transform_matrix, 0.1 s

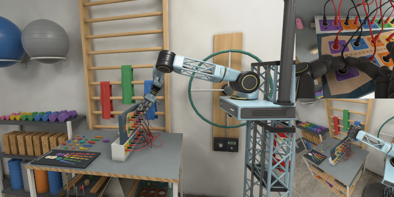R 746 -336 1043, 49 28 -83, -1 95 32, 0, tips 0 -11 155, 30 95 176, 0 10 159, -30 98 175. Camera 542 1211 1394, 10 -98 -15, -99 -10 -4
matrix: -0.873 -0.009 0.487 0.746 0.149 0.947 0.285 -0.336 -0.464 0.321 -0.826 1.043; gripper: 0.000; thumb: 0.000 -0.011 0.155; index: 0.030 0.095 0.176; middle: 0.000 0.010 0.159; ring: -0.030 0.098 0.175

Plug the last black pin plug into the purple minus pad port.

matrix: -0.878 -0.015 0.478 0.747 0.141 0.947 0.289 -0.333 -0.457 0.321 -0.829 1.044; thumb: 0.000 0.006 0.145; middle: 0.000 -0.021 0.137; ring: -0.030 0.095 0.177
